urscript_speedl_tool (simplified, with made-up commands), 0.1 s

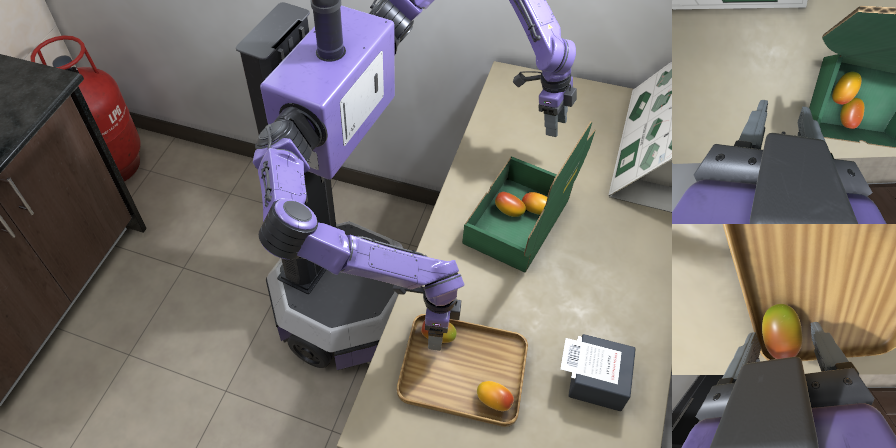R 126 1414 767, 0 100 0, -20 0 -98, 74. L 463 1291 1267, 16 98 -10, -56 0 -83, 45. Base. Camera 2251, -6 79 60, 100 7 0

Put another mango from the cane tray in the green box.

right: speedl(in_tool([0.001, 0.001, 0.003, 0.00, 0.00, 0.00]), a=5)
right: rq_move(58)
left: speedl(in_tool([0.000, 0.000, 0.000, 0.00, 0.00, 0.00]), a=5)
left: rq_move(132)
set_base([0.000, 0.000, 0.00])
